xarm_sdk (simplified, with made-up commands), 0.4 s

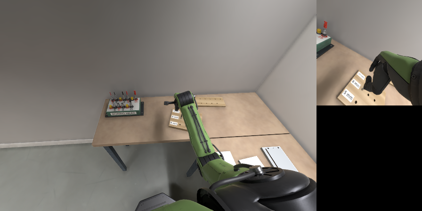R 574 -281 171, 8 -3 -100, 93 -36 8, 7, tips 18 31 106, 18 63 108, 7 43 74, -10 40 66. Base. Head -17 49. Camera 123 -25 755, 63 -19 -75, -30 -96 0
arm.set_servo_cartesian([574.0, -281.3, 171.5, 175.3, 0.0, 68.6])
arm.set_gripper_position(65)
arm.move_thumb(17.5, 31.0, 105.9)
arm.move_index(18.0, 63.1, 107.7)
arm.move_middle(6.5, 43.5, 73.7)
arm.move_ring(-9.9, 40.4, 65.8)
base.move(0.0, 0.0, 0.0)
head.move(-17.2, 48.7)

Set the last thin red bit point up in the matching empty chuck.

arm.set_servo_cartesian([576.2, -280.1, 171.5, 175.3, 0.0, 68.7])
arm.move_thumb(17.5, 30.9, 105.9)
arm.move_index(18.6, 63.0, 107.6)
arm.move_middle(6.5, 43.6, 73.8)
arm.move_ring(-9.9, 40.4, 65.9)
base.move(-31.6, 1.8, -6.8)
head.move(-17.0, 48.7)
